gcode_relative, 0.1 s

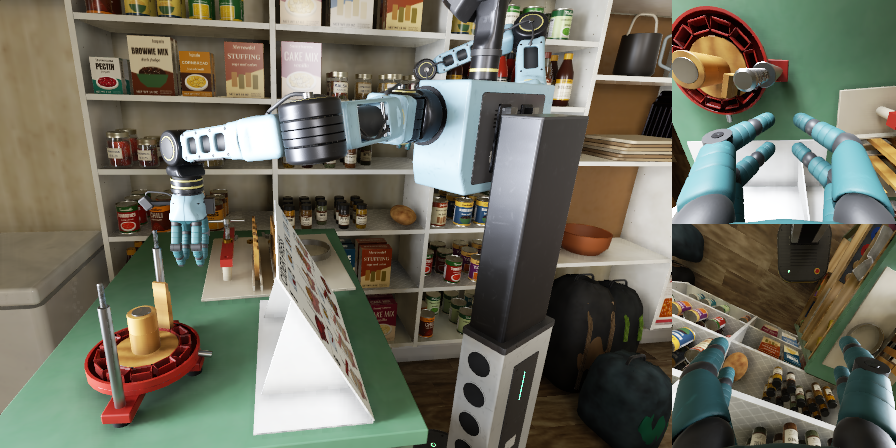R 376 -166 358, 0 0 -100, 0 100 0, 112, tips 19 -66 131, 19 66 131, -19 66 131, -19 -66 131. L 261 605 180, -1 1 -100, 87 -49 -1, 18, tips 18 17 131, 19 -17 131, -19 -17 131, -19 17 131. Base. Camera -520 825 507, 76 -57 -31, -59 -81 3

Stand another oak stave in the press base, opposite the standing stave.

T2 G91 G1 X12.5 Y-17.5 Z-1.4 A0.0 B0.1 C4.2 S18.2
